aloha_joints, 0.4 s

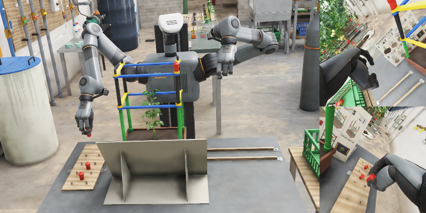R joints 24 143 -43 144 64 -19 74, 458 -370 176, 7 1 -100, 99 -12 7, 15, tips 16 30 123, 25 61 125, 6 62 124, -14 43 56. L joints 126 111 -83 134 108 -80 42, 439 248 400, 0 1 -100, -98 18 0, 14, tips 17 -25 107, 26 -68 109, 6 -43 75, -13 -40 67. Torso joints 456. Base. Camera 1858 152 910, -91 -12 -40, -9 99 -8
[2.199, 1.930, -1.441, 2.333, 1.887, -1.405, 0.729, 0.15, 0.017, -0.025, 0.107, 0.026, -0.068, 0.109, 0.006, -0.043, 0.075, -0.013, -0.040, 0.067, 0.419, 2.501, -0.750, 2.516, 1.123, -0.323, 1.297, 0.16, 0.016, 0.030, 0.123, 0.025, 0.061, 0.125, 0.006, 0.062, 0.124, -0.014, 0.043, 0.056, 0.456, 0.000, 0.000, 0.000]

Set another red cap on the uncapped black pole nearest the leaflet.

[2.198, 1.931, -1.442, 2.333, 1.887, -1.403, 0.728, 0.15, 0.017, -0.025, 0.107, 0.026, -0.068, 0.109, 0.006, -0.043, 0.074, -0.013, -0.040, 0.067, 0.722, 2.441, -0.610, 2.470, 1.775, -0.610, 0.780, 0.00, 0.019, 0.049, 0.118, 0.024, 0.047, 0.121, 0.006, 0.054, 0.121, -0.013, 0.042, 0.057, 0.456, 0.000, 0.000, 0.000]
